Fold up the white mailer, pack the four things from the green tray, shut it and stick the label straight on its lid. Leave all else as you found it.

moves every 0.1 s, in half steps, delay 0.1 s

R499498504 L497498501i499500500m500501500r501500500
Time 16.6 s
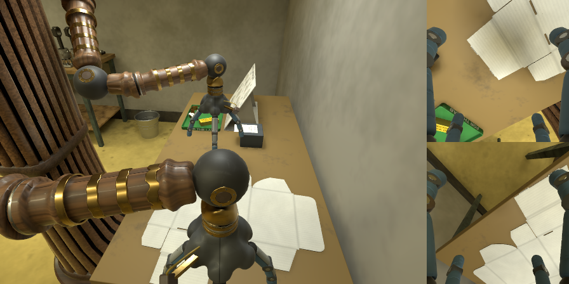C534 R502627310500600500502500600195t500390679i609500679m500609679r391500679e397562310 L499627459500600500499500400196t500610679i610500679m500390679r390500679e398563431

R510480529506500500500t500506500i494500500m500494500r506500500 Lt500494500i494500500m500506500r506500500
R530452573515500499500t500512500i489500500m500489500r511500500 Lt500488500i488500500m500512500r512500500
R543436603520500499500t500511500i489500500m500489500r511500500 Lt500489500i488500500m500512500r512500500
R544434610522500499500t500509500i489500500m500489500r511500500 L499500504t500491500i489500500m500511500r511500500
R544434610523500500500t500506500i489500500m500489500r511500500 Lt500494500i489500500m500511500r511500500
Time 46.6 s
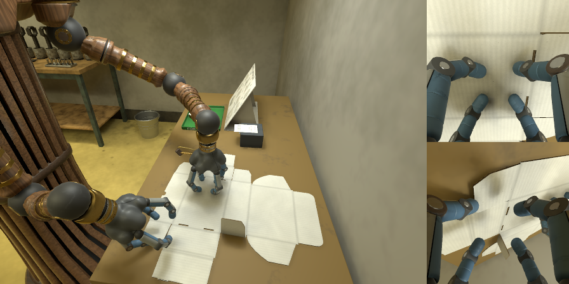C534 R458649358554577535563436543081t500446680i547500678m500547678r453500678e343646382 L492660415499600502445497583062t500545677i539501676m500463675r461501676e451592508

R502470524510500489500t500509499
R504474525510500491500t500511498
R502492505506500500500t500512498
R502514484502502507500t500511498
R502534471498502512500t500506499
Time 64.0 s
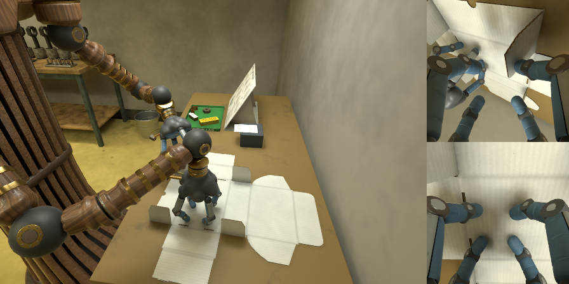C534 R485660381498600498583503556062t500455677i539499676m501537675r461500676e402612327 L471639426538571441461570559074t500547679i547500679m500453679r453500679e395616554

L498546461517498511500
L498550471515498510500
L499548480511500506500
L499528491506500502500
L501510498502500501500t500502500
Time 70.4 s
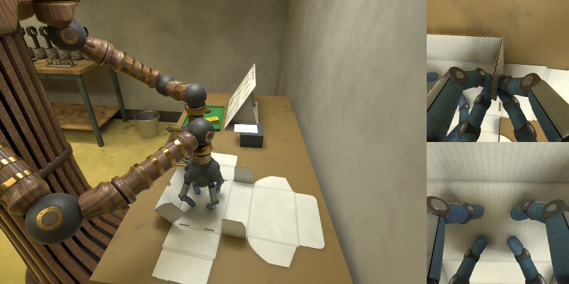C534 R488660397499600499583501555061t500457677i539501676m499538676r460500676e411606331 L482648431497599487444509582000t500510678i516500673m506491678r491500677e436601531

L540532489505498521500m491525483
L536538490505498521500
L522530493501500513500
L508516496499500504500
L501508498t501484490m489525483
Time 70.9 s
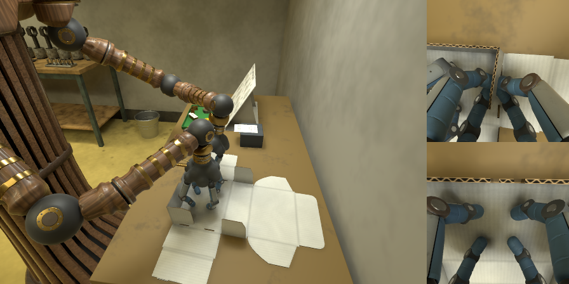C534 R488660397499600499583501555061t500457677i540501676m499538676r460500676e410606331 L489654429478597490444495583000t500509678i516500673m506490678r491499677e444597520

hold
L501500498500500500500t501484490
Lt501484490
Lt502484490m488525483
Lt502484490
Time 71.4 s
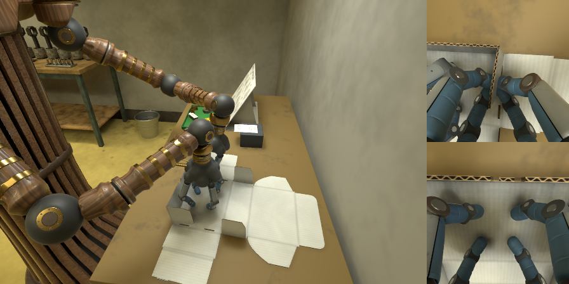C534 R488660397499600499583501555061t500457677i539501676m499538676r460500676e410606331 L489654429477597490445495583000t500510678i516500673m506491678r491499677e445596519

Lt502484490
Lt501492495i494500497m496513492r512500493
Lt500499500i499500500m500501500r501500500
Lt500502500i501500500m499499500r498499500
L500504500t500502500i502501500m498498500r497499500
Lt500503499i502500499m498498499r498500499
Lt500502499i502500499m499498499r497500499
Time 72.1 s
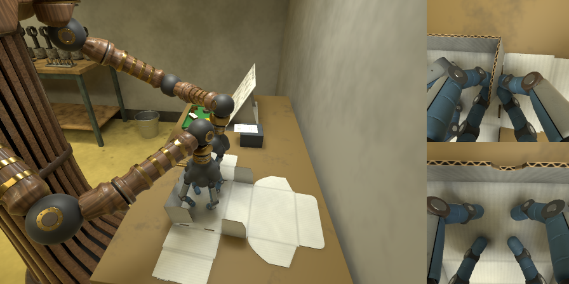C534 R488660397499600499583501555061t500457677i540501676m499538676r460500676e410606331 L489654429477597490444495583006t500513678i519501674m506488679r488498678e445597520

Lt500511500i512500503m497487500r489500501
Lt500517500i520500504m496482500r483501501
Lt500513501i517499505m496485501r486501502
Lm497492501
Li502500502r496501501
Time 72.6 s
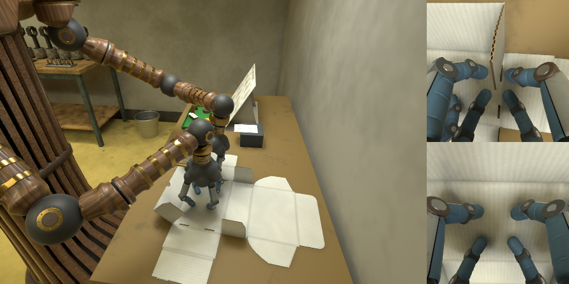C534 R488660397499600499583501555061t500457677i539501676m499538676r460500676e410606331 L490654429478597490444496583038t500529678i537500678m502472678r473499678e444597520

Li499500500
Li497500500
Li496500500
L508486496501498498500i495500500
L521460495i495500500
L535438492i495500500e537444492
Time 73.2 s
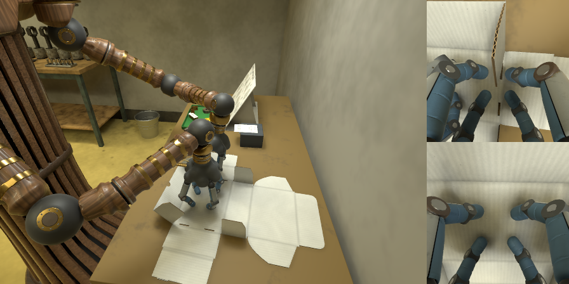C534 R488660397499600499583501555061t500457677i539501676m499538676r460500676e410606331 L491652429478597490443496582039t500530679i534500679m500471679r470500679e445596520

L544430491i497500500e550422491
L557428489501500503500e550424476
L573428489500500506500e545434453
L584448486500500506500e543438437
L593480485502500505500e536442426
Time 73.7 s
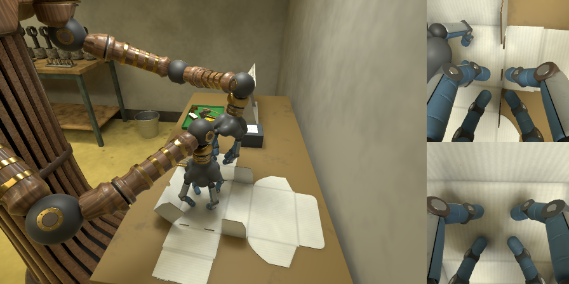C534 R488660397499600499583501555061t500457677i539501676m499538676r460500676e410606331 L507633427475596490444494582039t500530679i530500679m500471679r470500679e456579514

L590506487500500504500
L574528489501500503500
L560542493502500501500
L551544493502500501500
L531528497
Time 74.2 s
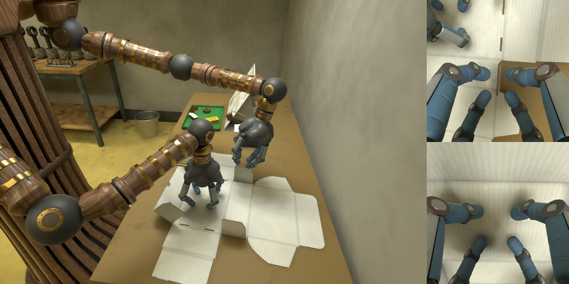C534 R488660397499600499583501555061t500457677i540501676m499538676r460500676e410606331 L528637424470595491444490582039t500529679i530500679m500471679r470500679e464568493

L511512500
hold
hold
hold
hold
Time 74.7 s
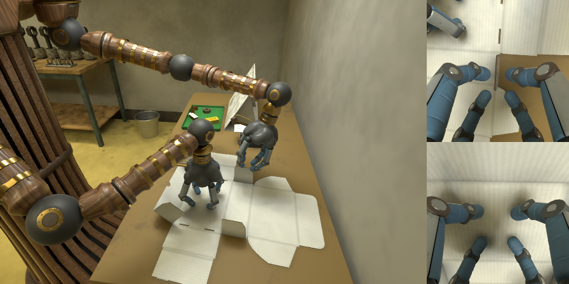C534 R488660397499600499583501555061t500457677i540501676m499538676r460500676e410606331 L531640424470595492444490582039t500529679i530500679m500471679r470500679e464566487

hold
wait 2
L495522496t500495500i495500500m500505500r505500500
L491542490500502500500
L490550486500504500500t500495500i495500500m500505500r505500500
L492544488500504500500t500495500i495500500m500505500r506500500
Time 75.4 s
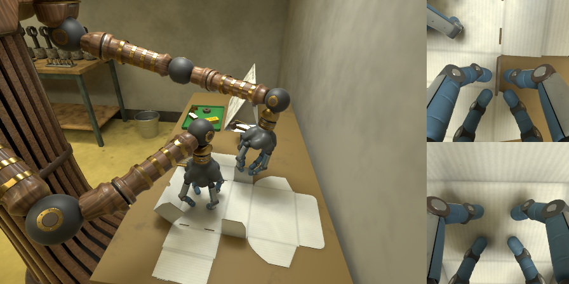C534 R488660397499600499583501555061t500457677i540501676m499538676r460500676e410606331 L530646422470595492445490583031t500525679i526500679m500475679r474500679e464569485

L494528493t500495500i495500500m500505500r505500500
Lt500495500i495500500m500505500r506500500
Lt500495500i495500500m500506500r506500500
Lt500495500i495500500m500506500r506500500
Lt500495500i495500500m500506500r506500500
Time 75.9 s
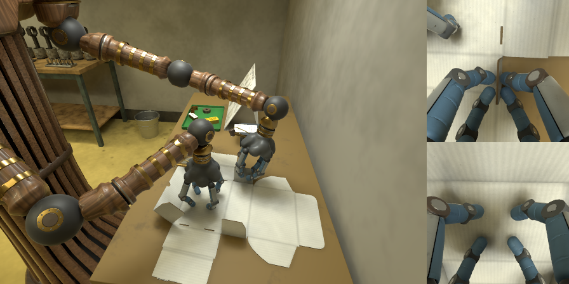C534 R488660397499600499583501555061t500457677i540501676m499538676r460500676e410606331 L529651421470595492446490584017t500518679i519500679m500482679r482500680e463571483

Lt500495500i494500500m500506500r506500500
L498500499t500495500i494500500m500506500r507500500
L498498499501500498500t500500499i494500500m499502499r502500499
L489494502499500491500t500493496i490500494m499511493r511500493e501506539
L476488506497500486500t500487491i481501487m499521486r521499486
